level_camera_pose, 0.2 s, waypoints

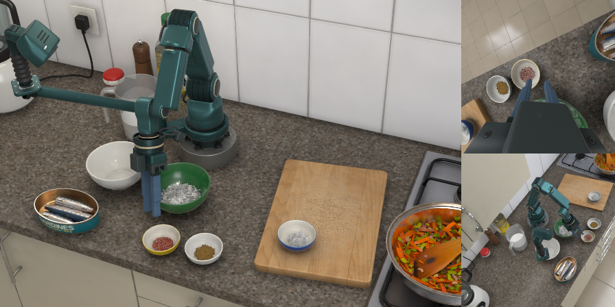R -234 1153 1219, -4 93 -35, -61 26 75, 26. Camera 2128, -3 64 77, 100 5 0
R441788555496593465439526575026

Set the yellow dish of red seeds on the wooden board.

R441789555496593464439526575026
